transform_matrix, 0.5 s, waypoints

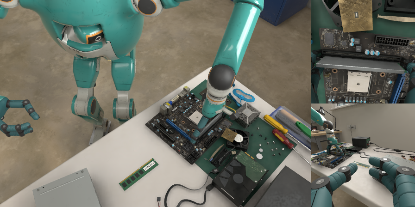R 526 -46 181, 23 97 -8, 97 -23 1, 20, tips 0 -19 145, 12 18 146, -12 18 147. L 384 467 19, 2 -1 -100, 81 -59 3, 126, tips 0 86 139, 12 -85 140, -12 -79 144. Camera 930 336 835, -61 -5 -79, -9 100 0
right matrix: 0.009 0.974 0.226 0.526 0.084 -0.225 0.971 -0.046 0.996 0.010 -0.084 0.181; gripper: 0.020; thumb: 0.000 -0.019 0.145; index: 0.012 0.018 0.146; middle: -0.012 0.018 0.147
left matrix: 0.593 0.805 0.023 0.384 0.805 -0.593 -0.012 0.467 0.003 0.026 -1.000 0.019; gripper: 0.126; thumb: 0.000 0.086 0.139; index: 0.012 -0.085 0.140; middle: -0.012 -0.079 0.144

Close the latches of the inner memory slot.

right matrix: 0.021 0.973 0.232 0.526 0.083 -0.233 0.969 -0.045 0.996 -0.001 -0.086 0.181; middle: -0.012 0.018 0.146
left matrix: 0.587 0.809 0.017 0.383 0.809 -0.587 -0.002 0.468 0.008 0.015 -1.000 0.020; thumb: 0.000 0.078 0.143; index: 0.012 -0.077 0.144; middle: -0.012 -0.074 0.145
